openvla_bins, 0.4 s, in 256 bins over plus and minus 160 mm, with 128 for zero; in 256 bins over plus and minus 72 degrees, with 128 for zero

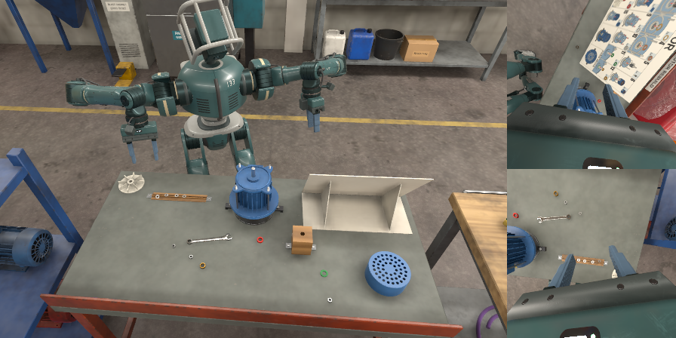R -372 -38 1129, 3 88 47, -96 15 -22, 62. L 227 -161 1244, 14 86 49, 25 45 -86, 45. Base. Camera 1839, -1 -72 -69

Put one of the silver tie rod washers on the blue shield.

128 128 128 128 128 128 145 128 128 128 128 128 128 104 125 121 126
